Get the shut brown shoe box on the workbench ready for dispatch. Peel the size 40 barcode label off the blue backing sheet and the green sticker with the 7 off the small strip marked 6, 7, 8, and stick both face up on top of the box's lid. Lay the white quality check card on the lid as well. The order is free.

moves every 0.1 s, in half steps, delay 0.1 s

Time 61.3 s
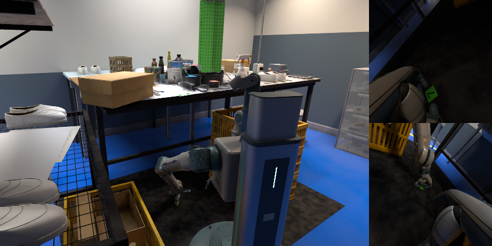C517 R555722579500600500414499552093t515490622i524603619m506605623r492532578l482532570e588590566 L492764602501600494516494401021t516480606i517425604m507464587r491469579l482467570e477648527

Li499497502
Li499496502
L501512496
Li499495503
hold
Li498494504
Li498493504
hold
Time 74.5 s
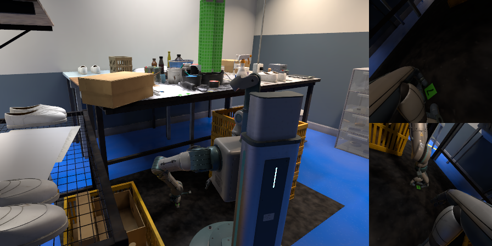C517 R555722579499600500414499552093t515490622i524603619m506605623r492532578l482532570e588590566 L493763594502599489514489402024t517481606i516419605m506464587r491468579l482468570e473646523

Li499492505
L502524484i499493505
Li499494504
Li499495504
Li499496504
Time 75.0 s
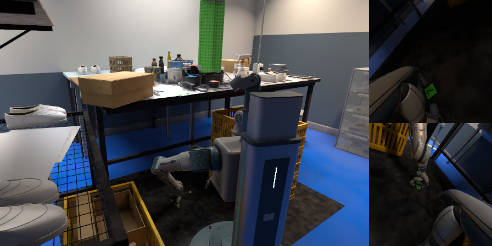C517 R555722579499600500414499552093t515490622i524603619m506605623r492532578l482532570e588590566 L494763594502599490514490402024t517481606i516420607m506464587r491468579l482468570e473646523

Li499497504
L502526480i500498503
hold
L502526477i500500502
L502526477i500501502
L502526477i500503502
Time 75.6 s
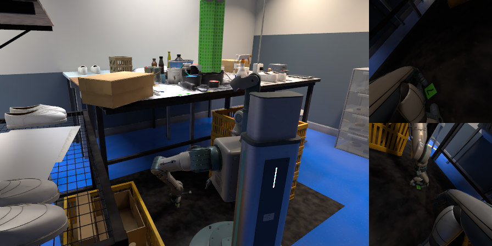C517 R555722579499600500414499552093t515490622i524603619m506605623r492532578l482532570e588590566 L494763593502599490514490402025t517481606i516418607m506464587r491468579l482468570e472646523

L502526477i501505502
L502526477i501506502
L503528475i501508501
L503528475i501509501
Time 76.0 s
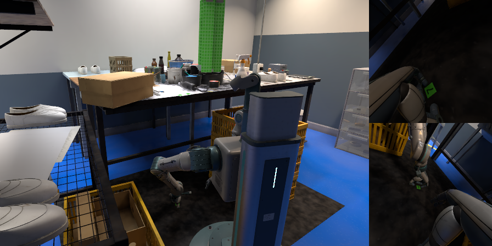C517 R555722579499600500414499552093t515490622i524603619m506605623r492532578l482532570e588590566 L494763593502599490514490402026t517481606i516417607m506464587r491468579l482468570e472646523

Li501511500
Li502513500
Li502514499
Li502515499
L503526475i502515499
Li502513499
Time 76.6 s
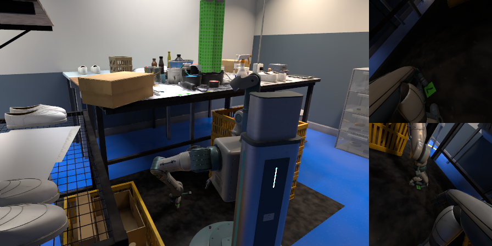C517 R555722579499600500414499552093t515490622i524603619m506605623r492532578l482532570e588590566 L494763593502599490514489402023t517481606i516421606m506464587r491468579l482468570e472646523

L505526476i502512499
Li501507500
L504522481i500503501
L504520481i500501502
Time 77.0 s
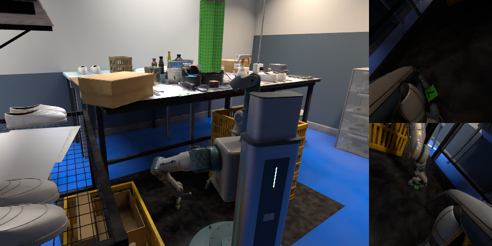C517 R555722579499600500414499552093t515490622i524603619m506605623r492532578l482532570e588590566 L494764591502599488514488402018t517481606i518431603m506464587r491468579l482468570e472647523

L505522479i500499503
L504524481i500498503
L504524481i499497504
L504524481i499496504
L504524481i499495505
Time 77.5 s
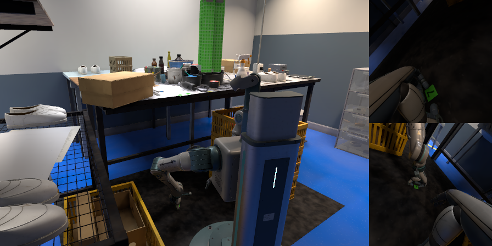C517 R555722579499600500414499552093t515490622i524603619m506605623r492532578l482532570e588590566 L494764591502599488514488402019t517481606i517430603m506464587r491468579l482468570e472647522

Li499494505
Li499494505
Li498493505
L502522487i498492506
L503518490t500499500i499495505
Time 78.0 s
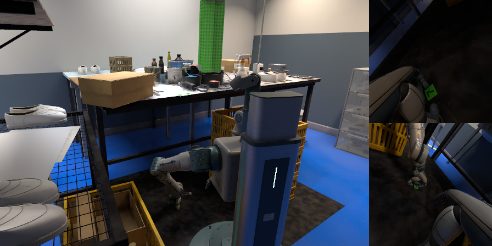C517 R555722579499600500414499552093t515490622i524603619m506605623r492532578l482532570e588590566 L494764591502599489514488402020t517481606i517429603m506464587r491468579l482468570e472647522

L503512490499502502500t500498499i499496503
L504506491508502503500t500496498i499498502
L515508496514502500500t500497499i500502500m500500499r500501499e494540454
L506508502514502500500t500493499i501508498m500502496r500501496l501500497e499558436
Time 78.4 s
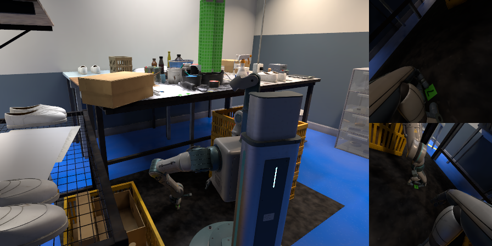C517 R555722579500600500414499552093t515490622i524603619m506605623r492532578l482532570e588590566 L495764591501600495513495401017t517477604i517428605m506464587r491468579l482468570e470650516

L493508500508500503500t500499500i500500501m500500499r500500499l500499501e503542451
L490506497m500500501
Li499495502m500499502r500500501l500499502
Lt500502500i499494502
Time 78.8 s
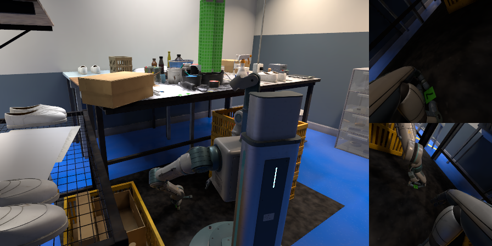C517 R555722579500600500414499552093t515490622i524603619m506605623r492532578l482532570e588590566 L494764591500600499513499401013t517476604i518431604m506464586r491468578l482468570e470655510

Lt500501500i498494502
Li498493503
L499504502
L507506507503500500500i498493503e511520488
L512508514i498492503e520540472
L498500499e498496503
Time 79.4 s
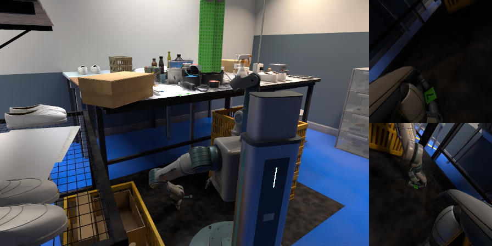C517 R555722579500600500414499552093t515490622i524603619m506605623r492532578l482532570e588590566 L495764592500600501513501401015t517477604i517429605m506464587r491468578l482467570e472659507

Le490478517
hold
Li500502500
Li500503499
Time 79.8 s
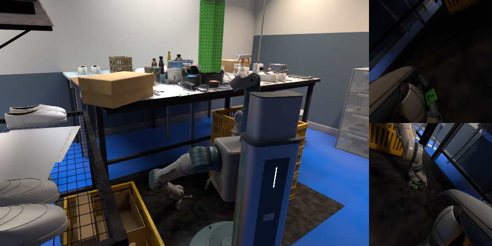C517 R555722579500600500414500552093t515490622i524603619m506605623r492532578l482532570e588590566 L494764592500600501513501401018t517477604i516424606m506464587r491468578l482467570e470656509

hold
Li500504499
Li500504499
L501504498
Li500504499
L501506498
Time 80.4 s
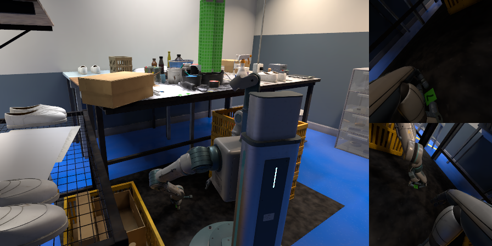C517 R555722579500600500414500552093t515490622i524603619m506605623r492532578l482532570e588590566 L495764592500600500513500401017t517477604i517427605m506464587r491468578l482467570e471657509

Li500503500
hold
L500506497
hold
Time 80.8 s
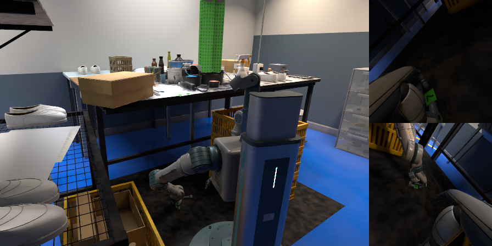C517 R555722579500600500414499552093t515490622i524603619m506605623r492532578l482532570e588590566 L495764592500600501513501401016t517477604i517428605m506464587r491468578l482467570e471657509

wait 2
L502506497i500501501
L504506498502500501500
L502506497504500501500i500500501
L499506494
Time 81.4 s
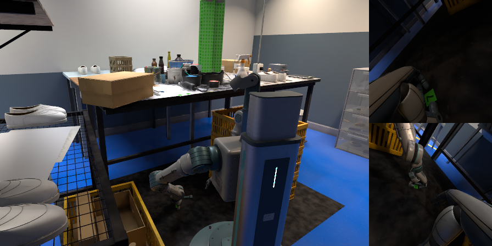C517 R555722579500600500414499552093t515490622i524603619m506605623r492532578l482532570e588590566 L495764592500600502513502401015t517477604i517429605m506464587r491468578l482467570e473663503

hold
hold
L498506496499500502500i499499501
hold
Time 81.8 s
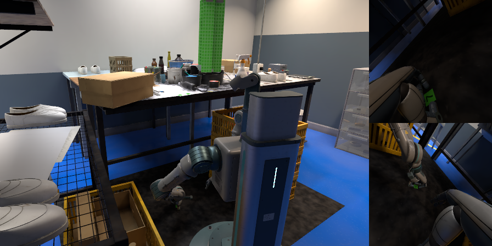C517 R555722579500600500414499552093t515490622i524603619m506605623r492532578l482532570e588590566 L495764592500600503513503401016t517477604i517429605m506464587r491468578l482467570e475666500

hold
L497506498
hold
Lt500498500i500502500
Lt501496499i501505499m500501497r500501497l501501498
L497508498t501495499i501506498m500502496r500501496l501501496
Lt501495499m500502496r500501496l502501496
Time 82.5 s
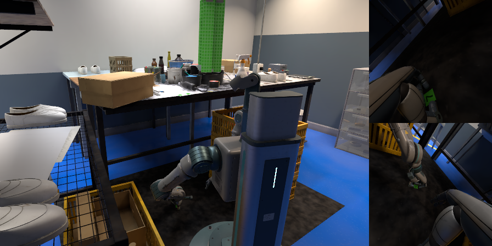C517 R555722579500600500414500552093t515490622i524603619m506605623r492532578l482532570e588590566 L495764592500600503513503401013t517475604i517430605m506464585r491469577l482468569e475666500

Lm500502496r500501496l502500496
L500506497i500501500m500502496r500501496l502500496
L498506499t500499501i500500501m500501496r500501496l501501496
Lt500500501i500499501m500501496r500501496
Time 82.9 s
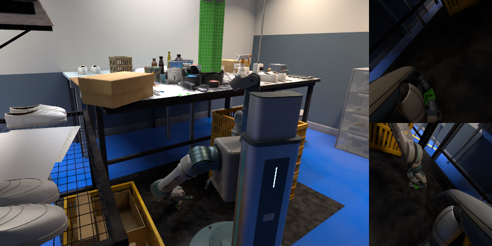C517 R555722579500600500414499552093t515490622i524603619m506605623r492532578l482532570e588590566 L495765592500600502513502401007t517472603i518434603m507467580r492470572l484469563e475666499

L498508499t500501501i500498502m500499498l500500501
Lm500499501r500500499l500499503
L498506499t500502501m500499503r500499501l500499504
Li499497502m500499504r500499502l500499504
Lm500499504r500499502l500500504
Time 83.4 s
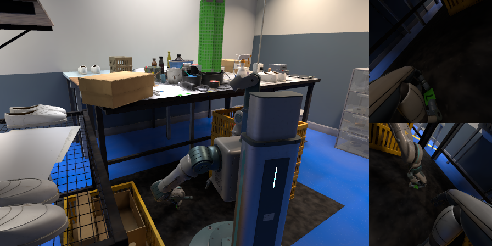C517 R555722579500600500414499552093t515490622i524603619m506605623r492532578l482532570e588590566 L495765592500600503513503401008t518473603i518434604m507466581r492470573l483469565e475666499

Lr500500502l500500504
Lm500499503
hold
Lt500502501m500499502r499500500l500499502
hold
L498508499
hold
Li499496502r501500500
hold
Lm500499501
hold
Lr499500500l500500501
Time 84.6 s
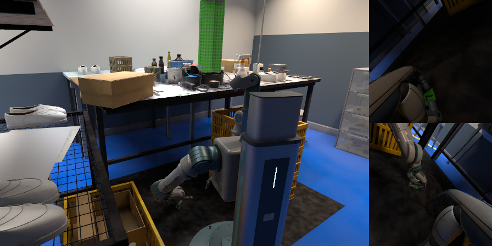C517 R555722579500600500414499552093t515490622i524603619m506605623r492532578l482532570e588590566 L495765592500600503513503401009t517473603i518434603m507464585r491469577l482468569e475666499

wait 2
L500506497t500501501i499497502m500500501l500499501
Lt500500501r500500501l500499502
hold
L498508499
hold
Lt500500501i499496502
Lt500500502i499496503
L500506497i499495503
Lt500501502
L498508499i499494503
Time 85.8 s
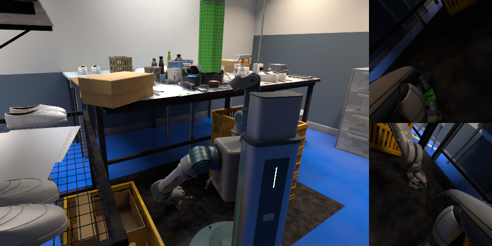C517 R555722579500600500414499552093t515490622i524603619m506605623r492532578l482532570e588590566 L495764592500600503513503401008t517472604i518434604m507464586r491469579l482468570e475666499

hold
hold
Li499493503
L498506499t501502501
hold
Li498493503
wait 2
Lt500499500i500499501r500500499
Lt500496499i500503499m500501498r500500497l501500498
L498508499t501495498i501505498m500502496r500501496l502501496
Lm500502496r500501496
Lt500497499m500502496r500501496l502501496
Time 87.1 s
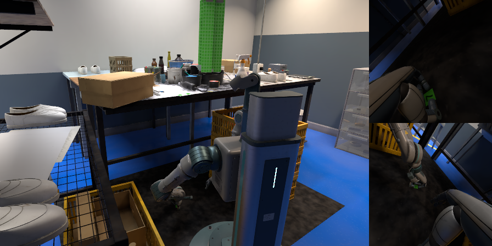C517 R555722579500600500414499552093t515490622i524603619m506605623r492532578l482532570e588590566 L495764592500600503513503401006t517470603i518434604m507465585r491469577l482468568e475666499

Lt500497500i500503500m500502496r500501496l501501496
L500506497m500501496r500501496l501501496
Lt500499501i500501501m500501496r500501496l501501496
L500508497m500501496r500501496l500500498
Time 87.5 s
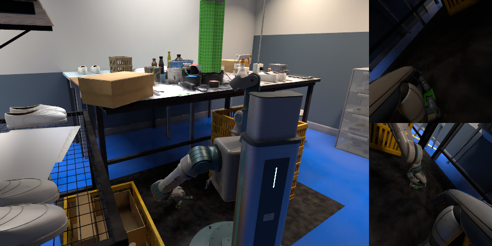C517 R555722579500600500414499552093t515490622i524603619m506605623r492532578l482532570e588590566 L495765592500600503513503401000t518467602i518437603m507467579r491471572l483470563e476666499

Lm500500498r500500497l500499500
Li500500501m500499501r500499499l500499503
Lm500498504r500499501l500499504
Lt500501501m500498505r500499502l500499505
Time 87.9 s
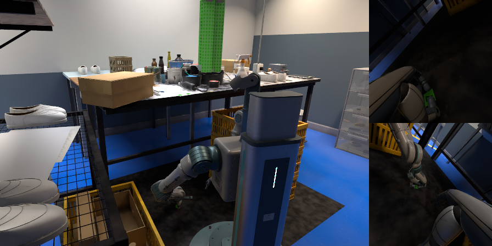C517 R555722579500600500414499552093t515490622i524603619m506605623r492532578l482532570e588590566 L495765592500600503513503401000t518467602i519438603m507467578r492470571l483469562e476667499

Li500499501m499498505r500499503l500499505
hold
Lt500499501i500501501
Lt500497500i500503500m500501498r500501497l500500499
Lm501501496r500501496l501501497
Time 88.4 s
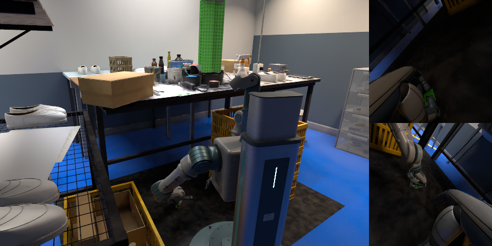C517 R555722579500600500414499552093t515490622i524603619m506605623r492532578l482532570e588590566 L495765592500600503513503401000t518466603i519438603m506465582r492469575l483468566e476667499

Ll501501496
Lm500501496r500501496l501500497
Lt500500501m500501496r500501496
L499510494i500501501m500501499r500500497l500500501
Lt500501501m500500501r500500499l500500502
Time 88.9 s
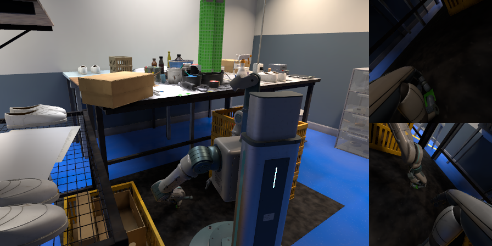C517 R555722579500600500414499552093t515490622i524603619m506605623r492532578l482532570e588590566 L495765592500600503513503401000t518464602i519439603m507467576r492471570l483469562e476667499

Lt500502501m500499504r500499502l500500504
Li500500501m500499504r500499503l500499504
Lm500499504l500499504
Lm500499504r499500502l500499503
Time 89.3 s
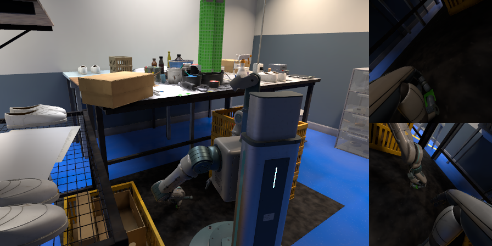C517 R555722579500600500414499552093t515490622i524603619m506605623r492532578l482532570e588590566 L495765592500600503513503401000t518465602i519439603m507466581r492470573l482469565e476667499

Lr499500502l500500503
Lt500500501i500502501
L499508494t500498500i500503500m500500497r500501497l501500499
Lm500501496l502500497
L499508494i500504499m500502496r500501496l502500496
Lt500498500m500501496r500501496l501500497
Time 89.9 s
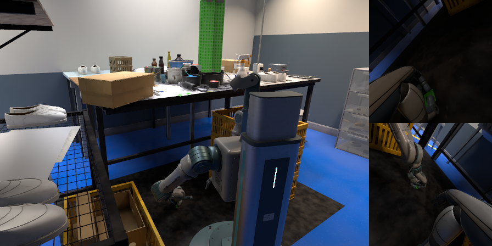C517 R555722579500600500414499552093t515490622i524603619m506605623r492532578l482532570e588590566 L495765592500600503513503401000t518463602i519439603m507466580r492470573l483469564e476667499

Lm500501496r500501496l501500497
Lr500501496
Lm500500497
Lr500500497
hold
L500508493
hold
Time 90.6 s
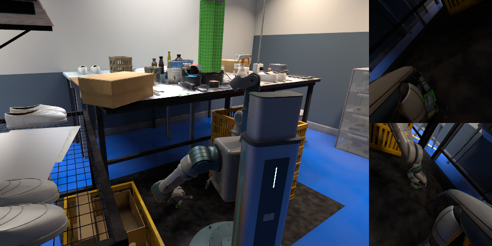C517 R555722579500600500414499552093t515490622i524603619m506605623r492532578l482532570e588590566 L495765592500600503513503401000t518461602i519439603m507467575r492471568l483469561e476667499

L500508490t500503502i500501501m499498508r500499506l500499507
L500510490
L500502500500500500500i500502501
Li500503501m500499503r500499503l500500502
Lm500499503r499499503l500499502
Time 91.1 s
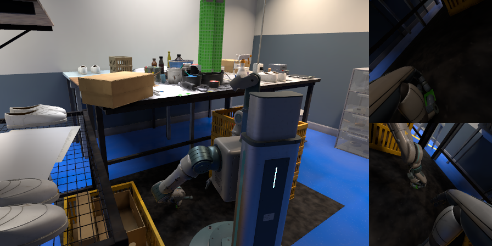C517 R555722579500600500414500552093t515490622i524603619m506605623r492532578l482532570e588590566 L495764592500600503513503401000t518463604i519439604m506465582r492470575l483468567e476667498

Lm500499503l500499502
Lm500499503l500499502
Lt500501500l500500502
L500500497m500499502
L500498497i500502499l500500502
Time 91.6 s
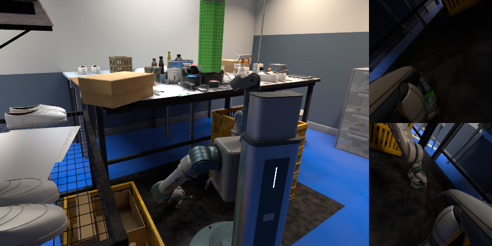C517 R555722579500600500414500552093t515490622i524603619m506605623r492532578l482532570e588590566 L495764592500600503513503401000t518464604i518440605m506464586r491469578l482468569e476667498

L500494500m500500501
L499488502t500506501i499495500
L499486502i499493501
L500488500
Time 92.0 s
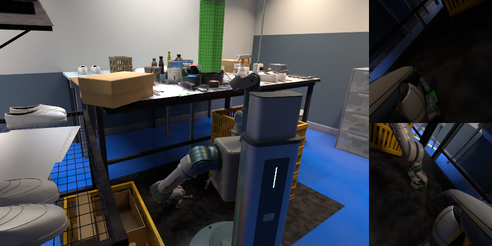C517 R555722579500600500414500552093t515490622i524603619m506605623r492532578l482532570e588590566 L495762592500600503513503401003t518469605i518437605m506464587r491469579l482468570e475666498

L500492500t500501499
Lt500500499
hold
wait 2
Le494494508
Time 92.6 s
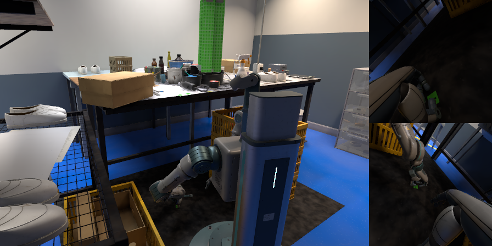C517 R555722579500600500414500552093t515490622i524603619m506605623r492532578l482532570e588590566 L495761592500600503513503401006t518470604i518435605m506464587r491469579l482468570e474666497

Le490486515
hold
hold
Le498496506
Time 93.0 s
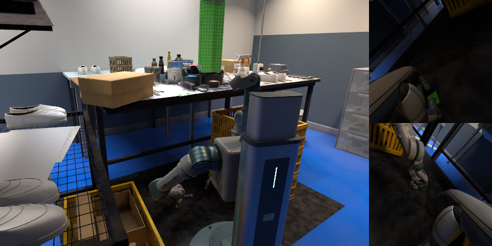C517 R555722579500600500414500552093t515490622i524603619m506605623r492532578l482532570e588590566 L495761592500600503513503401006t518470604i518435605m506464587r491469579l482468570e473664499

hold
hold
hold
L500500500500508500500t500501500
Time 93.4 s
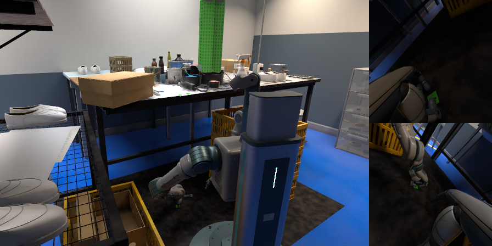C517 R555722579500600500414500552093t515490622i524603619m506605623r492532578l482532570e588590566 L495761592500600503513503401006t518470604i518435605m506464587r491469579l482468570e473663500

L500500500500518500500t500502500i500498500
L500502500500526500500
L500502500498534499500t500502500i500497500
L498502499498538499500
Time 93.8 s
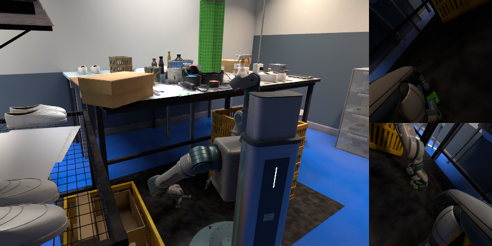C517 R555722579500600500414500552093t515490622i524603619m506605623r492532578l482532570e588590566 L495762592500600503494503400009t518472604i518433605m506464587r491469579l482468570e470659503

L498500499498538499500t499502500i499498500
L500500497498538499500
L500500497500536500500t499503500i499498500
L497502498500536500500t500502500
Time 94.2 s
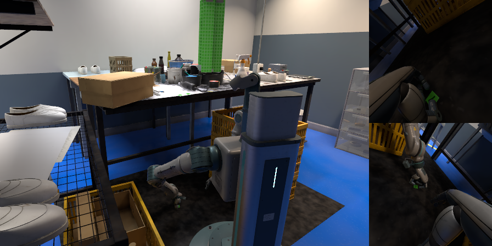C517 R555722579500600500414500552093t515490622i524603619m506605623r492532578l482532570e588590566 L495761592501600503469503405011t517473604i517431605m506464587r491469579l482468570e468652511

L496502499497536500500t500503500i500498500
L496500499497536500500
L497500498497536500500i500498500
L497500498497530500500e533486540
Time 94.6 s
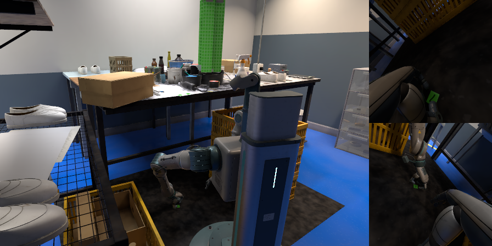C517 R555722579500600500414500552093t515490622i524603619m506605623r492532578l482532570e588590566 L494762592501600502442502419015t517476604i517429605m506464587r491469579l482468570e474642528

L498500499497522500500
L501500498500512500500e516498519
L501502498
hold
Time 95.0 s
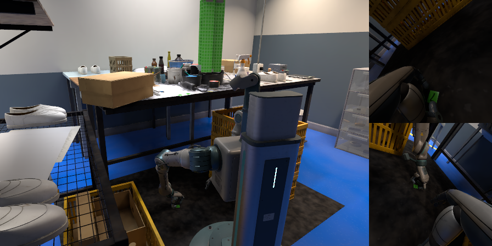C517 R555722579500600500414500552093t515490622i524603619m506605623r492532578l482532570e588590566 L494761592501600502434502425016t517477604i517428605m506464587r491469579l482468570e478640532

hold
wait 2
L500506503500498500500t500501501i500499500
L499510504501496498500
L499508504
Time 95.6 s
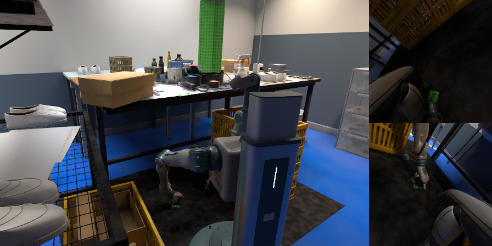C517 R555722579500600500414500552093t515490622i524603619m506605623r492532578l482532570e588590566 L494762592501600502435502424016t517477604i517427605m506464587r491469579l482468570e479642532

Lt500501500
L500500500
hold
L500502500
